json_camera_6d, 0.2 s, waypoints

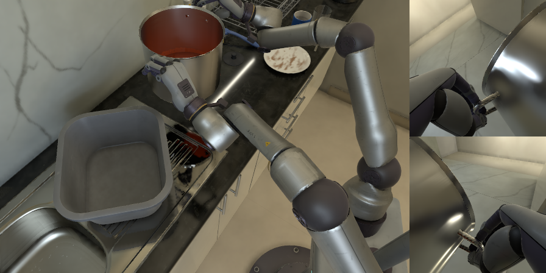R -29 -402 974, -96 10 28, -29 -49 -82, 0, tips 17 40 136, 23 54 135, 5 55 136, -12 56 134. L -133 -178 816, -73 -33 59, 16 76 63, 0, tips 17 -42 135, 23 -56 136, 5 -56 136, -12 -56 134. Camera 905, 0 -58 -81
{"right": {"position": [-0.029, -0.402, 0.974], "rotation": [-0.052, 0.865, -0.499, -0.290, -0.492, -0.821], "gripper": 0.000, "thumb": [0.017, 0.040, 0.136], "index": [0.023, 0.054, 0.135], "middle": [0.005, 0.055, 0.136], "ring": [-0.012, 0.056, 0.134]}, "left": {"position": [-0.133, -0.178, 0.816], "rotation": [0.661, -0.554, 0.506, 0.159, 0.763, 0.627], "gripper": 0.000, "thumb": [0.017, -0.042, 0.135], "index": [0.023, -0.056, 0.136], "middle": [0.005, -0.056, 0.136], "ring": [-0.012, -0.056, 0.134]}}

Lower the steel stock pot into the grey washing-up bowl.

{"right": {"position": [-0.058, -0.372, 0.949], "rotation": [-0.034, 0.866, -0.499, -0.297, -0.486, -0.822], "gripper": 0.000, "thumb": [0.020, 0.068, 0.123], "index": [0.023, 0.049, 0.133], "middle": [0.005, 0.051, 0.133], "ring": [-0.012, 0.056, 0.134]}, "left": {"position": [-0.159, -0.147, 0.789], "rotation": [0.644, -0.565, 0.516, 0.162, 0.760, 0.629], "gripper": 0.000, "thumb": [0.019, -0.071, 0.122], "index": [0.022, -0.046, 0.131], "middle": [0.005, -0.053, 0.134], "ring": [-0.013, -0.057, 0.134]}}
